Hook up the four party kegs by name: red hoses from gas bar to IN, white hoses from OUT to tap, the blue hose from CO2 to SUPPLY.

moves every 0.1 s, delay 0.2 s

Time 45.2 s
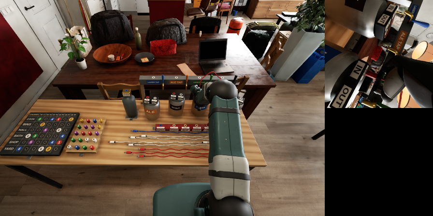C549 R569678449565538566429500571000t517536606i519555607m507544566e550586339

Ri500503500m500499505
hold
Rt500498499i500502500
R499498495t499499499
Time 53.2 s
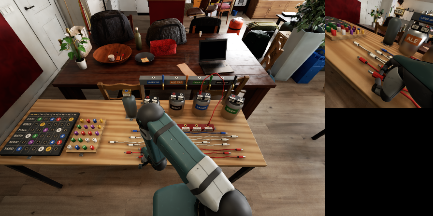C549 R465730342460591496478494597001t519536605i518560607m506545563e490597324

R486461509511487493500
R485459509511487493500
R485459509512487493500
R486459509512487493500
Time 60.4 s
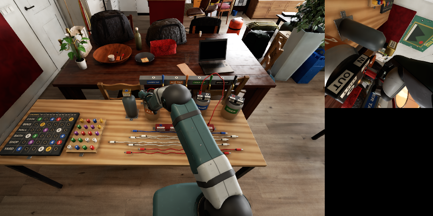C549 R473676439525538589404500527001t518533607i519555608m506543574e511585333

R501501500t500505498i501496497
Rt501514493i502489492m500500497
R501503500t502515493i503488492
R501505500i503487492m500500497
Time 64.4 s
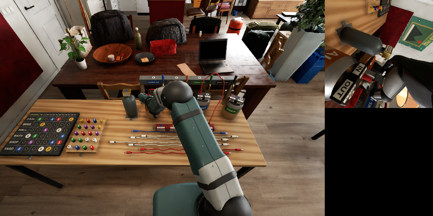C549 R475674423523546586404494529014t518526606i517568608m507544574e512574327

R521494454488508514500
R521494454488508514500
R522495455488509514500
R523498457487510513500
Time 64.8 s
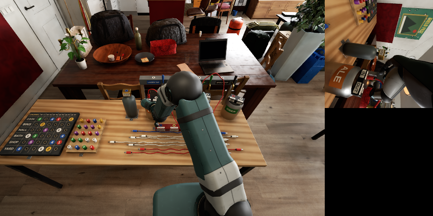C549 R482673405521562576410482539014t518526606i517568608m507544574e516562320

R524501461488510513500
R526504465489511513500
R528507470489512512500
R529511474489513511500
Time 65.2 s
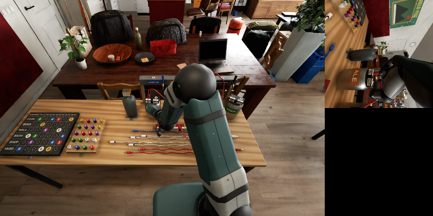C549 R491672387517577562420474554014t518526606i517568608m507544574e520554313

R530513478490513511500
R531516481491514511500
R532518484492515510500
R533519486492515510500
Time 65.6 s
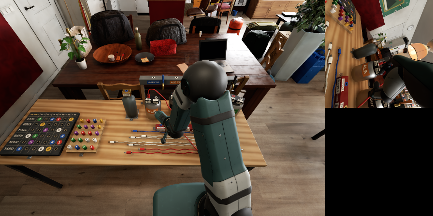C549 R503677376513587547437471572014t518526606i517568608m507544574e524553314

R533519488493515510500
R532520488493516510500
R532520489494516510500
R532520488494516509500
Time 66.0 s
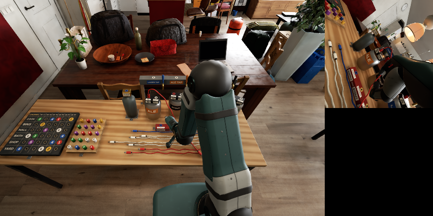C549 R517687369507594533462472588014t518526606i517568608m507544574e529557319

R532519488495516509500
R531518488495516509500
R530518489495517509500
R530519488495517509500
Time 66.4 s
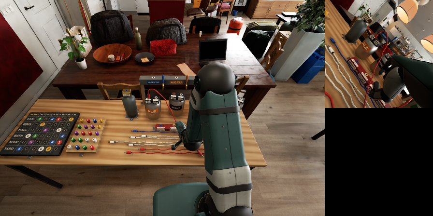C549 R528694364502597526484475595014t518526606i517568608m507544574e536562326

R530518488496517509500
R530518488497517509500
R529518488497517509500
R529518488497517509500
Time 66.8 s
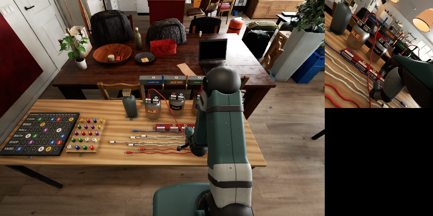C549 R539701359494598520511481598014t518526606i517568608m507544574e545569331

R529517489497517509500
R528518489497517508500
R527519489498517508500
R525523489498516507500
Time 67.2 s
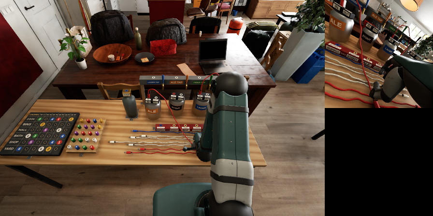C549 R550709355485597519537488592014t518526606i517568608m507544574e555576334

R523527490499514506500
R517531493499510504500
R511532495499506503500
R505527498
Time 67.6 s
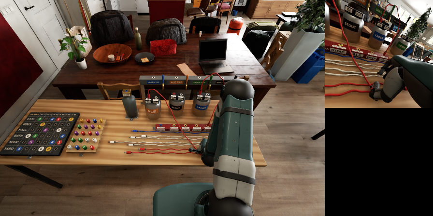C549 R559719351479596520556495582014t518526606i517568608m507544574e564588337

R502519499500501500500
R501510500
R501504500
hold
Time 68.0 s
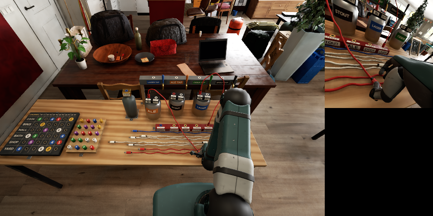C549 R561729350479595520560496580014t518526606i517568608m507544574e566597339

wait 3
R500500499
R499500499
hold
hold
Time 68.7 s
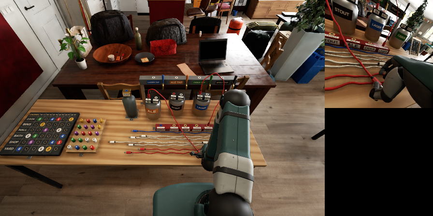C549 R561730350479596521560496580014t518526606i517568608m507544574e566597339

hold
R502508503505500498500t500501500i500499500
R503516505510499496500
R502518503508499496500
R501515501
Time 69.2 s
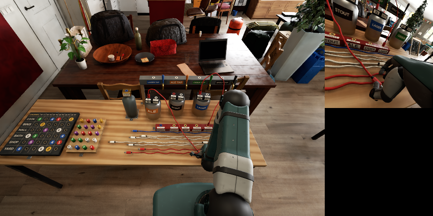C549 R562732351480595525559492580014t518527606i517567608m507544574e566604341

R501509500
hold
hold
hold
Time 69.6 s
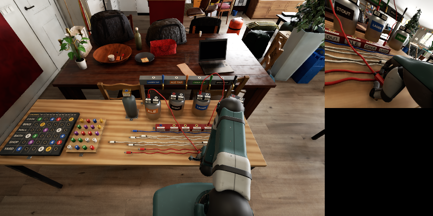C549 R562737351483594529558486580013t518527606i517567608m507544574e567610341

Rt500504500i500495500
hold
Ri501495500
Rt500498500i501495500
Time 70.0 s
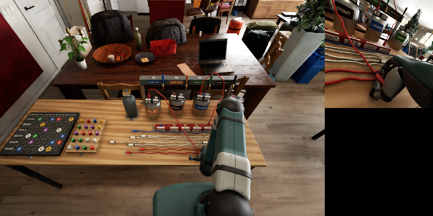C549 R562737351483594529558486580010t518529606i517565608m507544574e567610341

Ri501495500
Rt500500499i500499499
Rt501511495i502491494m500500498
Rt502521490i503483488m500500497
